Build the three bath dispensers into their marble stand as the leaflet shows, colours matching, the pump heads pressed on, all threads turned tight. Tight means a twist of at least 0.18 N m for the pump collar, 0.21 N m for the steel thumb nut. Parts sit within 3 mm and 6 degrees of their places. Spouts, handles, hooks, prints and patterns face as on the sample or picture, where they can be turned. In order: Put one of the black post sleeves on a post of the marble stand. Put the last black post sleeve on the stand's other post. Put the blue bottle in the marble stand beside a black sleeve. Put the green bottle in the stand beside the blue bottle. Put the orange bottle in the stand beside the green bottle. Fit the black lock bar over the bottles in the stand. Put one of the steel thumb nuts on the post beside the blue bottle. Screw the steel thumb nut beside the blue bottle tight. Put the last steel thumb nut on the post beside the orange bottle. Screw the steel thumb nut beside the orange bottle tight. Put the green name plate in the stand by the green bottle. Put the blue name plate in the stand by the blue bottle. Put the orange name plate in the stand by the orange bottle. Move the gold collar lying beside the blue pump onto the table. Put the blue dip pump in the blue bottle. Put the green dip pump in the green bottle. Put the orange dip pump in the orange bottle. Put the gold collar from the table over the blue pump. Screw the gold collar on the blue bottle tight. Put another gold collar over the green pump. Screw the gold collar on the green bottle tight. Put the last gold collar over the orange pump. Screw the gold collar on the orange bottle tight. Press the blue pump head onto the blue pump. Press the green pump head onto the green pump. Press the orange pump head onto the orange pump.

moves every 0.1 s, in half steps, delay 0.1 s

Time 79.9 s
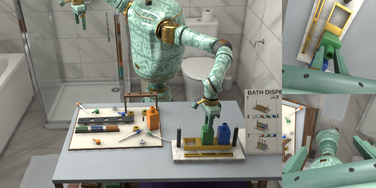C532 R407657696500600500452500588110e414614768 L569725543499600499479501598023e594660611

hold
hold
hold
L500500500500500500510
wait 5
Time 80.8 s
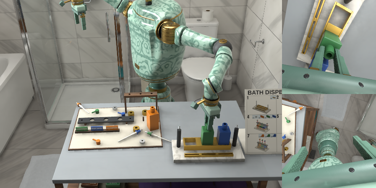C532 R407657696500600500452500588110e414614768 L569726543499600499479501598023e594660611

hold
L500488503500502500500
L502472504503502500500
L498454506
